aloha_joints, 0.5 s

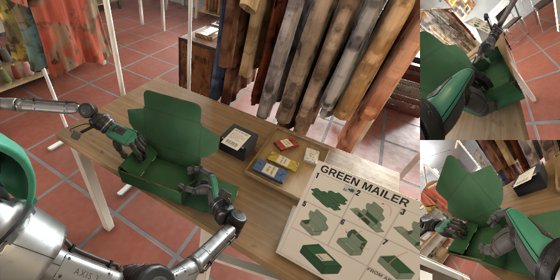R joints 16 38 -18 57 136 -68 -30, 466 -248 77, -13 97 -19, 99 14 4, 52, tips 20 13 124, 23 82 125, 8 78 124, -9 40 65, -21 39 58. L joints 47 32 -70 88 87 -38 -44, 447 -35 62, 5 -26 -97, -22 94 -26, 36, tips 16 -22 124, 21 -71 125, 4 -74 125, -12 -71 122, -28 -72 109. Torso joints 342. Base. Camera 26 -529 714, 68 32 -66, 49 -87 7
[0.815, 0.565, -1.222, 1.537, 1.519, -0.662, -0.769, 0.37, 0.016, -0.022, 0.124, 0.021, -0.071, 0.125, 0.004, -0.074, 0.125, -0.012, -0.071, 0.122, -0.028, -0.072, 0.109, 0.276, 0.659, -0.318, 0.987, 2.369, -1.183, -0.532, 0.54, 0.020, 0.013, 0.124, 0.023, 0.082, 0.125, 0.008, 0.078, 0.124, -0.009, 0.040, 0.065, -0.021, 0.039, 0.058, 0.342, 0.000, 0.000, 0.000]

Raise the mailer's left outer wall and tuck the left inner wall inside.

[0.903, 0.511, -1.288, 1.495, 1.402, -0.777, -0.637, 0.28, 0.015, -0.027, 0.124, 0.021, -0.067, 0.125, 0.004, -0.071, 0.125, -0.012, -0.068, 0.122, -0.028, -0.069, 0.109, 0.293, 0.647, -0.327, 0.953, 2.363, -1.195, -0.537, 0.57, 0.015, 0.012, 0.124, 0.023, 0.081, 0.125, 0.006, 0.082, 0.125, -0.009, 0.040, 0.065, -0.021, 0.039, 0.058, 0.342, 0.000, 0.000, 0.000]
